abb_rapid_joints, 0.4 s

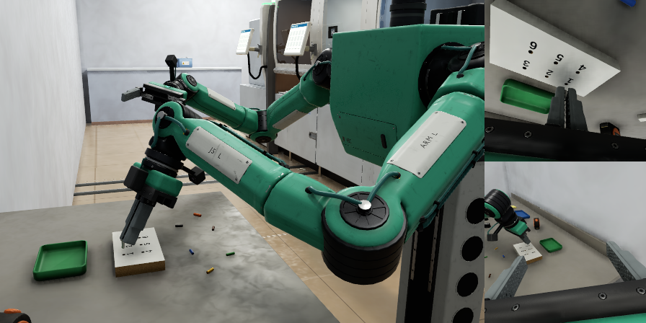R joints 20 57 -8 115 109 -40 128, 599 -277 234, 59 80 -11, 80 -55 24, 110. L joints 60 23 -61 98 33 -101 75, 677 117 49, 47 17 -87, -33 94 0, 4. Torso joints 597. Camera 706 833 350, -30 -92 -24, -95 31 0
T_ROB_R: MoveAbsJ [20.3,57.1,-8.0,114.9,108.6,-40.2,127.9], vmax, fine, tool0;
T_ROB_R: g_MoveTo 110.0;
T_ROB_L: MoveAbsJ [60.1,23.4,-61.4,97.7,33.4,-101.4,74.6], vmax, fine, tool0;
T_ROB_L: g_MoveTo 3.7;
Set_torso [596.8];

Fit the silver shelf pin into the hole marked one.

T_ROB_L: MoveAbsJ [59.5,23.7,-61.9,97.6,32.6,-100.6,74.2], vmax, fine, tool0;
T_ROB_L: g_MoveTo 0.4;
